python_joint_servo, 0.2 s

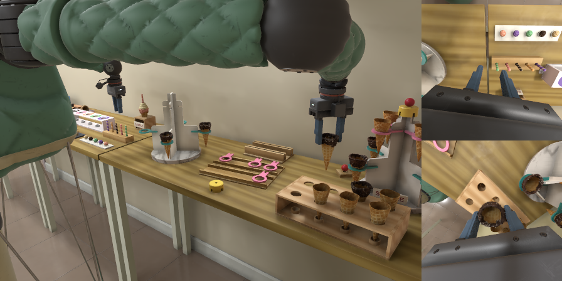R joints 89 74 -102 101 -93 78 -33, 712 -569 229, 0 0 -100, 87 -50 0, 53. L joints 101 79 -122 122 -100 71 -141, 572 468 184, 0 0 -100, 9 100 0, 39. Torso joints 858. Base. Camera -132 -1004 555, 63 71 -33, 74 -67 -4
right.servo_j([1.557, 1.297, -1.773, 1.755, -1.615, 1.354, -0.582])
right.gripper.move(0.053)
left.servo_j([1.768, 1.386, -2.136, 2.137, -1.751, 1.239, -2.464])
left.gripper.move(0.039)
torso.move(0.858)
base.move(0.000, 0.000, 0.000)

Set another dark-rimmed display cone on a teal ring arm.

right.servo_j([1.562, 1.239, -1.756, 1.794, -1.617, 1.379, -0.486])
right.gripper.move(0.051)
base.move(0.000, 0.000, -0.001)
